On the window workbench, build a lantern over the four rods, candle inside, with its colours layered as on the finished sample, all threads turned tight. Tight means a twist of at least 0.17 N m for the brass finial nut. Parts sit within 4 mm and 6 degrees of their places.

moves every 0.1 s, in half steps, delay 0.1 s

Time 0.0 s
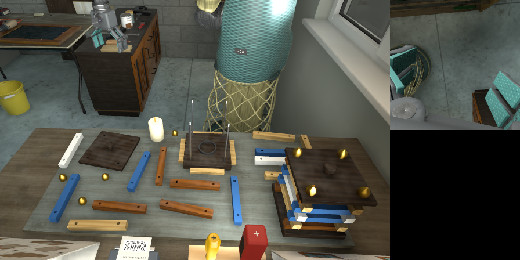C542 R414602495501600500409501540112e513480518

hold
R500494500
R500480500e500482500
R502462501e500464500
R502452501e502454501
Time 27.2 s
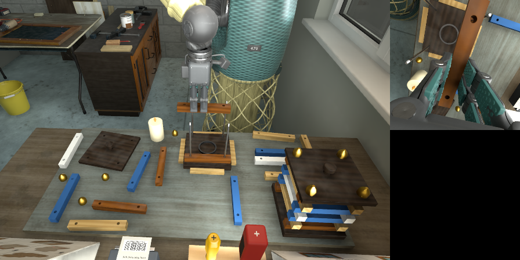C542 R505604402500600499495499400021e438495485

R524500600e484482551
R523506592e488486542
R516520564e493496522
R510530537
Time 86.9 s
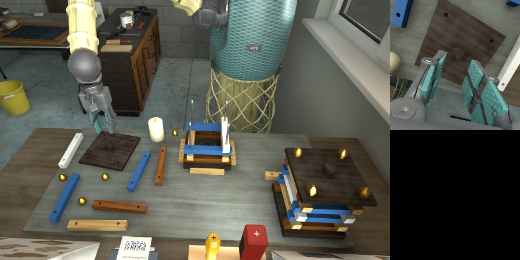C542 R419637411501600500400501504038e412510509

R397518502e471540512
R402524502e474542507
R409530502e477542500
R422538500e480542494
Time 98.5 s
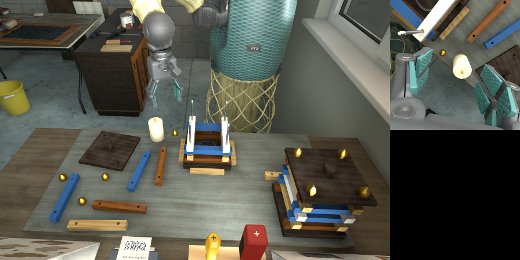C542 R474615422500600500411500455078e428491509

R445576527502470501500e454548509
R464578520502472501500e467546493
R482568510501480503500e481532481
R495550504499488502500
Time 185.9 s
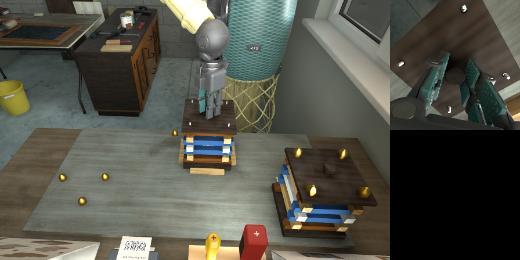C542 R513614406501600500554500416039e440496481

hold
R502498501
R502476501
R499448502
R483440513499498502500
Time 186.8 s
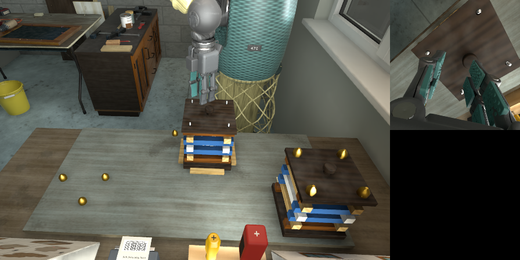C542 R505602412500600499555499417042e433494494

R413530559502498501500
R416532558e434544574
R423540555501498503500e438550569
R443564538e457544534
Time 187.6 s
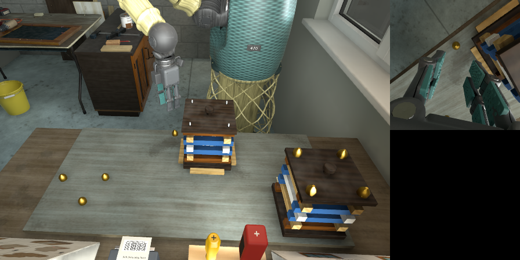C542 R478623429501600500557500418042e411511511

R500596500e503530446
R500580500
R500558500
R502532501
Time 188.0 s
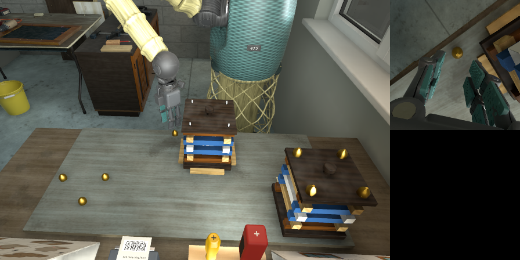C542 R478647429500600500558500419042e412517499

hold
hold
hold
R500498500500498500500
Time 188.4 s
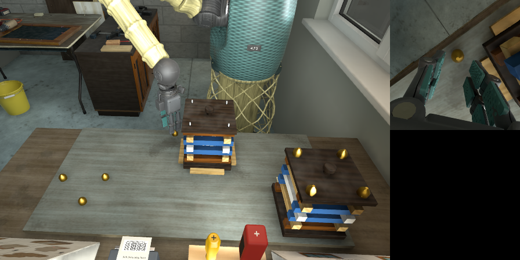C542 R478651430500600500558500419042e412519496

hold
R501508498
R501530498
R498546499e502520475
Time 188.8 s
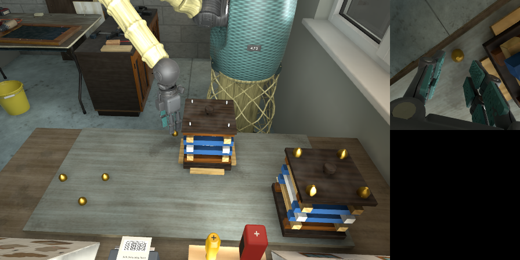C542 R478652429500600500559500419042e412519496

R500544500e499522476
R502532501
R502514501
hold
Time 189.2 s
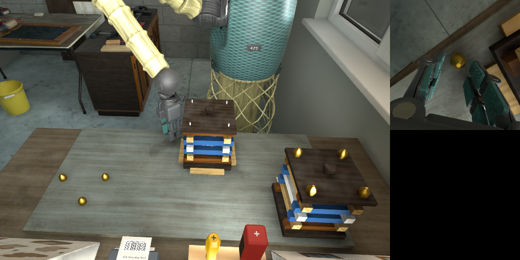C542 R478660429500600500559500419042e413523490

hold
R500500500500500500460
R500500500500500500460
R500500500500500500460
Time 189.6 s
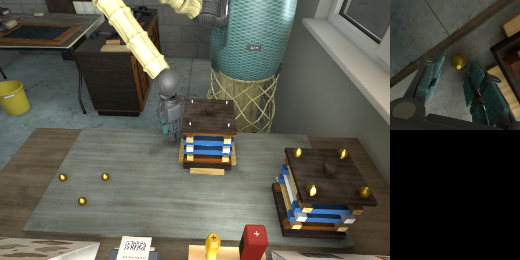C542 R478661429500600500559500419041e413523490

hold
hold
hold
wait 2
R503470499
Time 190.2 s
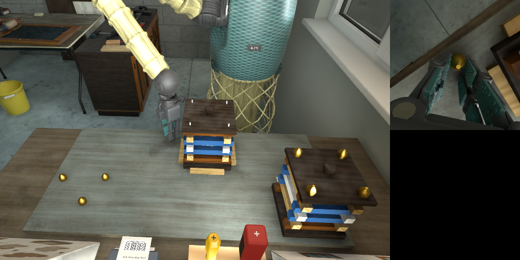C542 R478661429500600500559500419023e413523490

R503438499e494476539
R502412501500494500500e491470556
R501400503500488500500e489468562
R500392500500486500500e492468561
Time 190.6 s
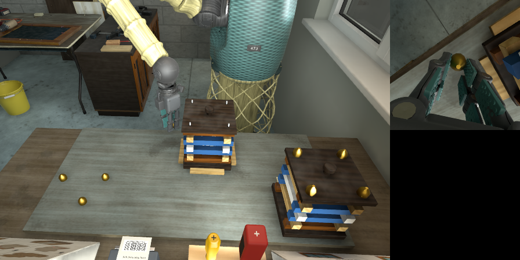C542 R478647429500600499561499421023e412519498

R501392498502486501500e494472558
R507392497502484501500e500474549
R513392494502484501500e506470539
R531398489502484501500e517464518
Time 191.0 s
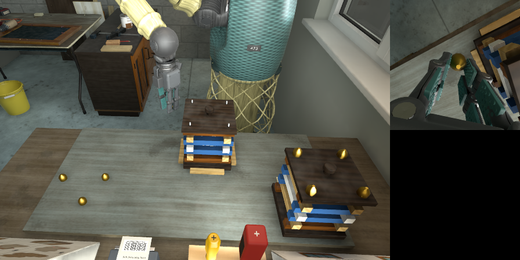C542 R479624429500600499570499428023e410512511

R549412481500486500500
R568446474500486500500
R579480472501486498500
R571502474501488498500
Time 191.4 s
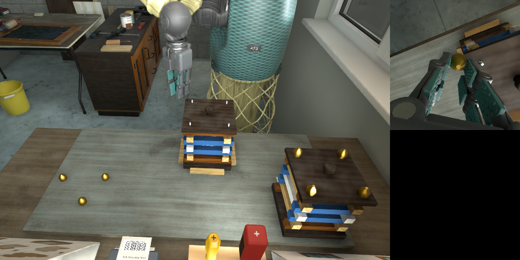C542 R490608425500600499577500436023e416504510

R552510481500492500500
R529508492
hold
R500500500
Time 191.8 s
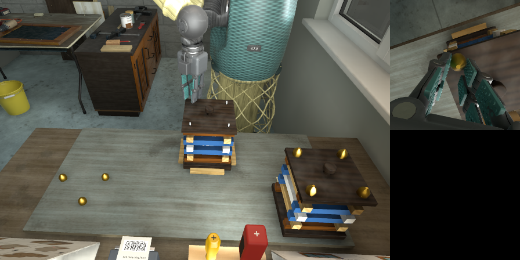C542 R499610422499600500580500440023e425499500

Re491508499
hold
hold
hold
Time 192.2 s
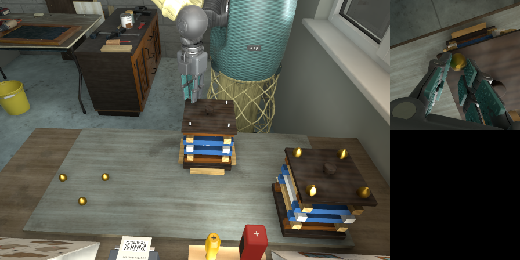C542 R499610422500600500580500440023e424500499

R499500497
R495502492
R492502490
R491500492
R493500493
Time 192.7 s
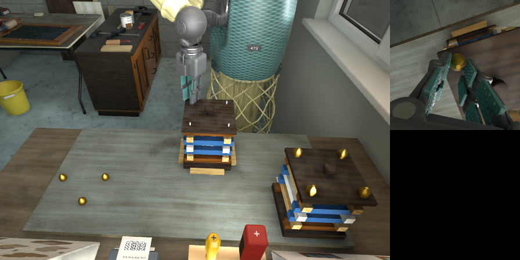C542 R498610421500600500580500440023e423501499

R494502491
R495504492
R498504496
R500506500
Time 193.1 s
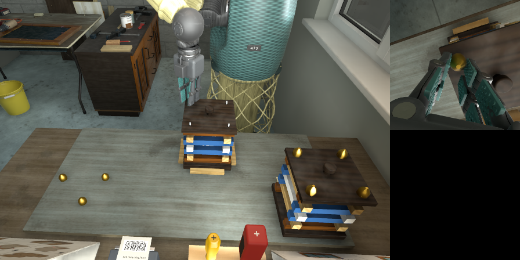C542 R497611419500600500580500440023e423502498

R502510501
R502512501
R502500501
R502498501
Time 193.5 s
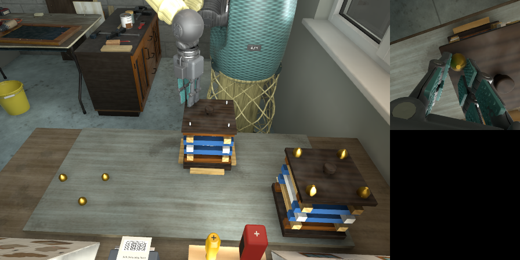C542 R496611419500600500580500440023e423502498

hold
hold
hold
hold
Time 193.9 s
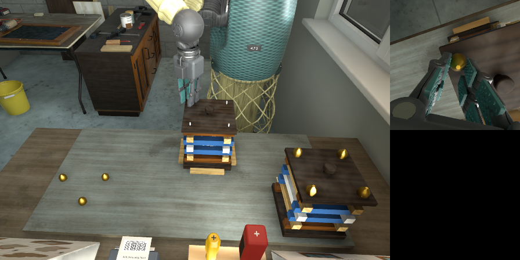C542 R496611419500600500580500440023e423502498

hold
R502496501
hold
R502498501
R502502501
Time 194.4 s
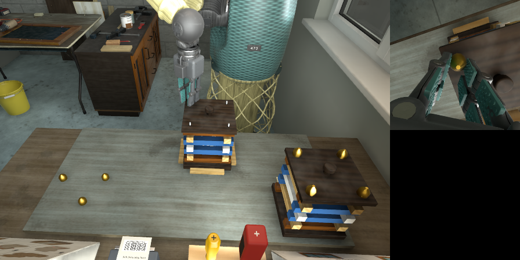C542 R497611419500600500580500440023e423501498

R502506501
R502510501
R502510501
R500510500
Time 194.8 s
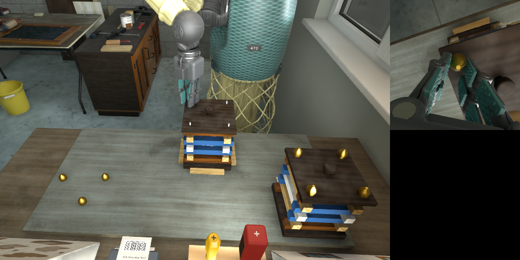C542 R497613419500600500580500440023e424502498

R500506500
R500498500
hold
hold
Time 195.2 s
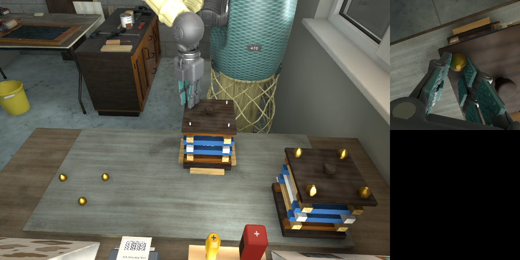C542 R497613419500600500580500440023e424502497

hold
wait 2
R501500498500500500510
hold
hold
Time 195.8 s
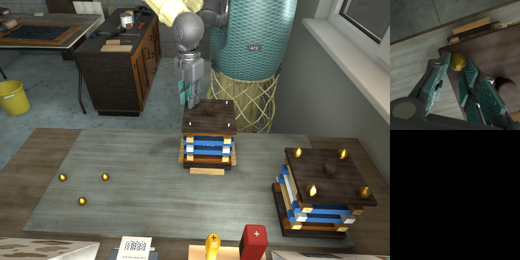C542 R497613419500600500580500440033e424502497

hold
R502498504
R506498509
R509498513
R510500514
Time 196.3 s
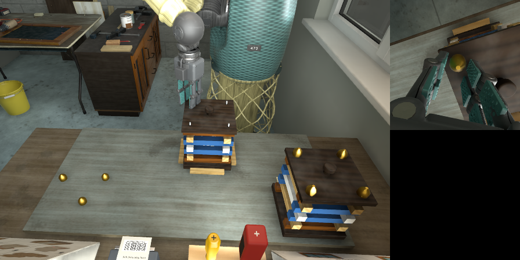C542 R497613420500600500580500440033e424501498

R510500514
R506500509
R502498504
hold
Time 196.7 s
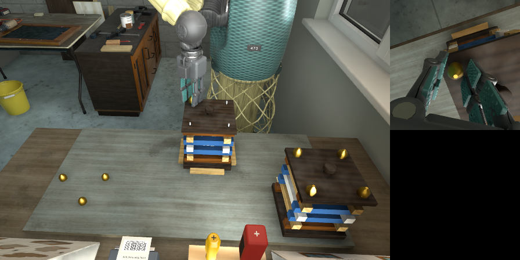C542 R499613422500600500580500440033e424501498

hold
R502500501500522500467
R502502501500550500500
R503500499500576500500e528468501
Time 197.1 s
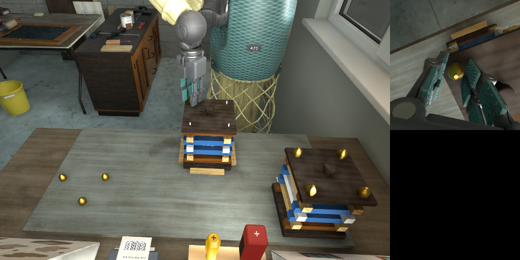C542 R499613422500600500573500431025e425500498

R500500500500596500500
R500500500500606500500
R500500500500608500500e558444501
R500500500500610500500
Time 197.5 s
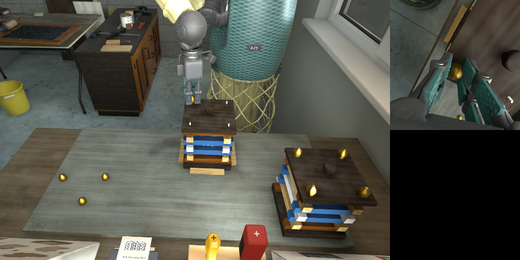C542 R499613422500600500510500400021e433490499

R499500502500608500500e571444500
R499500502502608501500
R498500499502608501500
R498498499502608501500e590448495
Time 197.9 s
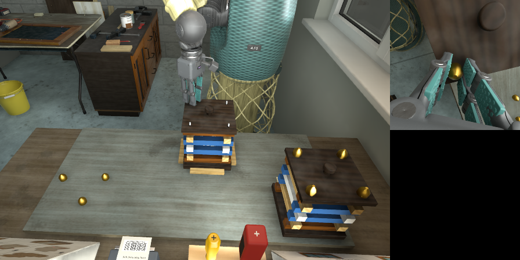C542 R499613422501600500434500425021e448479499

R498498499502608501500
R498498499502608501500
R498498499502608501500e600460492
R498498499500608500500
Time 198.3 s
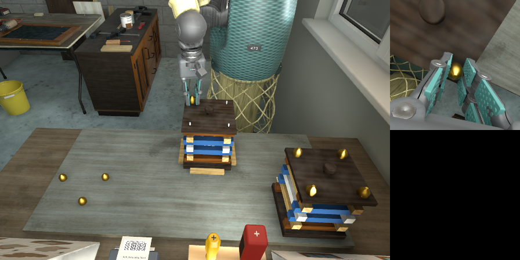C542 R499614422501600500400501496021e468468498

R498498499500608500500
R498498499502608501500e601476490
R498498499502604501500
R498498499499586502500
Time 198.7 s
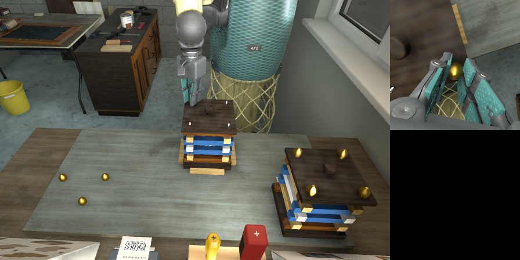C542 R499614422501600500422501562021e489462496

R498498499499562502500
R498498499500534500500
Re508498498
hold
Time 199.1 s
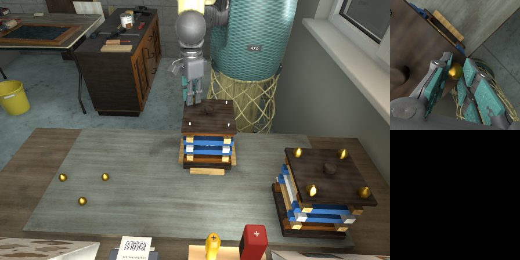C542 R499614422501600500461501592021e502460495

hold
R501498498
R500500500500500500500
hold
hold
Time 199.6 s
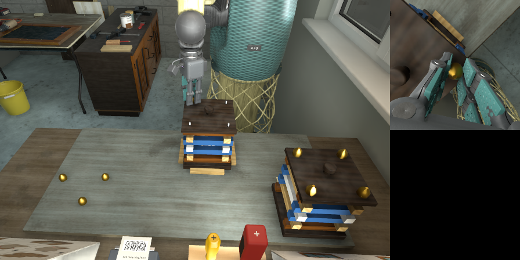C542 R499614422501600500461501592021e502460495

hold
R500500500500500500500
hold
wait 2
R500500500500494500510
